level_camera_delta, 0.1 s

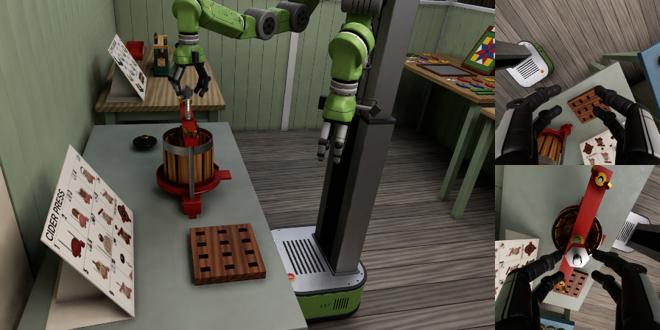R -160 390 1165, 0 100 0, 84 0 54, 44, tips 18 -30 146, 18 30 146, -18 30 147, -18 -30 146. L 229 410 834, 0 100 0, -36 0 -93, 49, tips 19 33 147, 18 -32 147, -18 -33 147, -18 33 147. Base. Camera 765, 3 48 88, 100 -6 0

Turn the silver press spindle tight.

R505500507500442500501t500500500i500500500m500500499r500500500 L500500500500500500501t500500500i500499500m500499500r500500500 B500500500
